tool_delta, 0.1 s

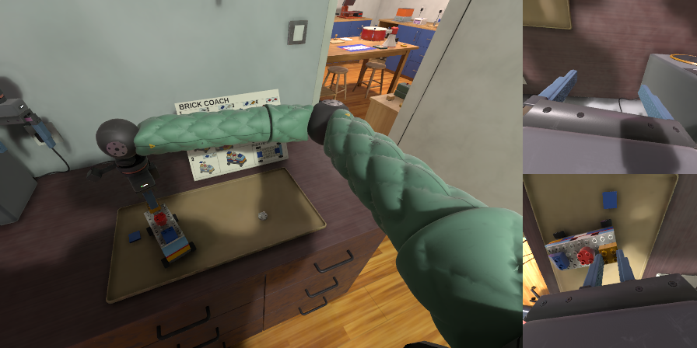R -312 475 416, 0 100 0, -63 0 78, 24. L -650 346 505, 0 100 0, -98 0 -21, 110. Camera 608, 0 66 75, 100 -1 0

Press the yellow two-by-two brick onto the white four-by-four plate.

R499499502500500500476 L500500500
